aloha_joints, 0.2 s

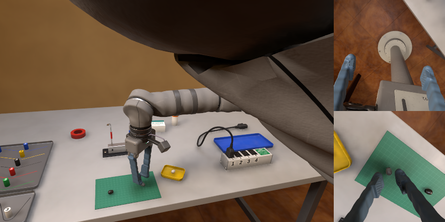R joints 81 -12 -86 39 -134 105 9, 622 100 39, 0 0 -100, -14 99 0, 23. L joints 134 42 -82 116 -92 134 -144, 304 152 434, 0 0 -100, 3 -100 0, 124. Camera 224 515 530, 54 -74 -40, -79 -61 4
[2.330, 0.731, -1.430, 2.031, -1.611, 2.336, -2.515, 1.00, 1.412, -0.204, -1.497, 0.683, -2.331, 1.838, 0.161, 0.18]

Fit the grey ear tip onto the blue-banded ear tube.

[2.330, 0.731, -1.429, 2.031, -1.611, 2.336, -2.515, 1.00, 1.383, -0.214, -1.504, 0.656, -2.331, 1.803, 0.138, 0.18]
